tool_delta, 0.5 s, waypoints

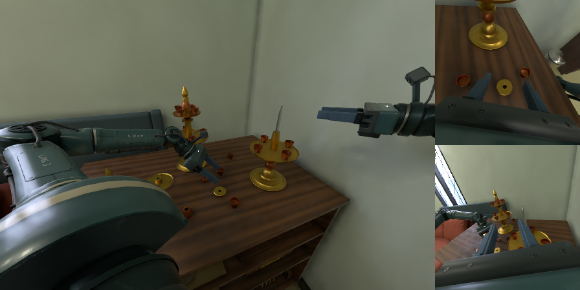R 289 103 386, -75 8 66, 66 0 75, 44. L -6 347 439, 73 68 -8, -10 0 -99, 68. Base. Head 49 27. Camera 444, 0 46 89, 100 0 0

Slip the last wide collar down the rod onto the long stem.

R500500500 L452504564498500503500 B500500500
